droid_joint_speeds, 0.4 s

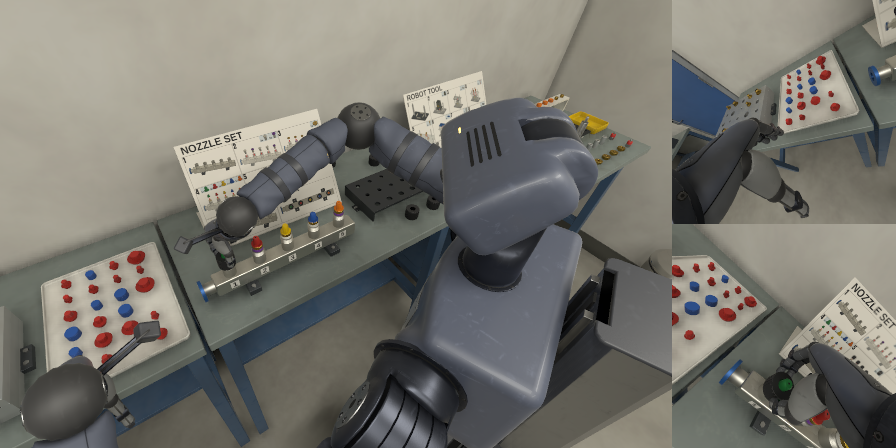R joints 106 3 -107 87 70 -81 104, 569 55 123, 0 1 -100, 96 -29 0, 33, tips 15 22 124, 24 70 125, 6 70 125, -10 42 56, -22 41 51. L joints 22 65 4 121 63 -93 26, 471 389 168, 0 0 -100, -100 0 0, 96, tips 15 12 123, 21 -106 124, 4 -106 125, -13 -107 122, -28 -104 102. Torso joints 646. Base. Camera 56 359 761, 40 -60 -70, -83 -56 1

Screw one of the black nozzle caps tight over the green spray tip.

[-0.35, -0.38, 0.37, -0.71, -0.04, -0.96, 0.77, 0.81, 0.000, 0.000, 0.000, 0.000, 0.000, 0.000, 0.000, 0.000, 0.000, 0.000, 0.000, 0.000, 0.000, 0.000, 0.000, -0.01, 0.00, 0.01, 0.00, 0.01, 0.00, 0.00, 0.00, 0.000, 0.000, 0.000, 0.000, 0.000, 0.000, 0.000, 0.000, 0.000, 0.000, 0.000, 0.000, 0.000, 0.000, 0.000, -0.001, 0.000, 0.000, 0.000]
